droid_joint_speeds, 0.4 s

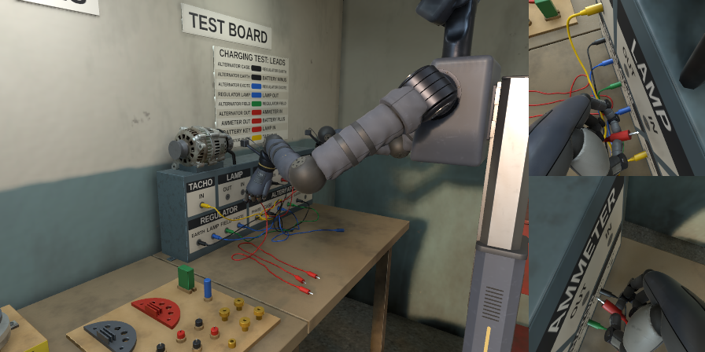R joints 44 29 -47 90 35 -90 143, 619 -172 161, 40 52 -75, 0 -82 -57, 0, tips 20 37 105, 19 57 107, 7 45 62, -10 43 56, -22 42 51. L joints 46 30 -51 88 36 -88 147, 623 176 155, 42 -51 -75, 3 -82 57, 1, tips 17 -35 106, 22 -56 107, 6 -46 61, -10 -44 54, -23 -42 49. Torso joints 812. Base. Camera -129 1115 496, 59 -78 -21, -80 -60 0

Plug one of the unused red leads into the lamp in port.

[0.00, -0.01, 0.00, -0.01, 0.00, 0.00, 0.00, 1.00, 0.000, 0.000, 0.000, 0.000, 0.000, 0.000, 0.000, 0.000, 0.000, 0.000, 0.000, 0.000, 0.000, 0.000, 0.000, 0.00, 0.00, 0.00, -0.01, 0.00, 0.01, 0.00, 1.00, 0.000, 0.000, 0.000, 0.000, 0.000, 0.000, 0.000, 0.002, 0.003, 0.000, 0.001, 0.003, 0.000, 0.000, 0.000, 0.000, 0.000, 0.000, 0.000]
